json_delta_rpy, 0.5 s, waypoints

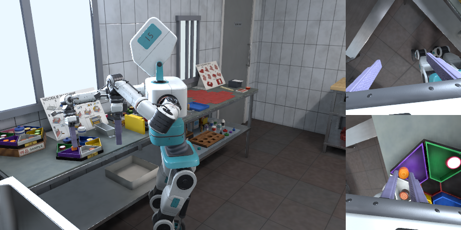R 566 8 938, -10 28 -96, 31 -90 -29, 29. L 300 320 1106, 0 0 -100, 0 -100 0, 128. Base. Camera 250 1572 1626, -15 -93 -32, -99 16 0

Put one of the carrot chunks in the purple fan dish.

{"right": {"position": {"x": -0.2, "y": -1.2, "z": -35.6}, "rotation": {"roll": 0.0, "pitch": 0.0, "yaw": -0.5}, "grip": 0.35}, "left": {"position": {"x": 0.2, "y": 0.0, "z": -0.1}}, "base": {"forward": -0.2, "left": 0.0, "turn_left": 0.0}}
